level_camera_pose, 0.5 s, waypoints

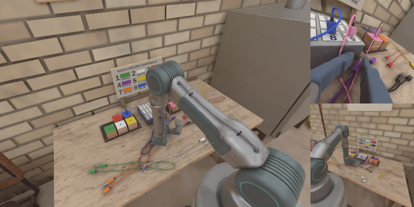R 58 732 701, 21 37 91, 98 -11 -18, 24. Base. Camera 760, -2 64 77, 100 3 0
R515683425521537591598489482024 B500500500

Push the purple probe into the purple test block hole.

R515686425521537591598488482015
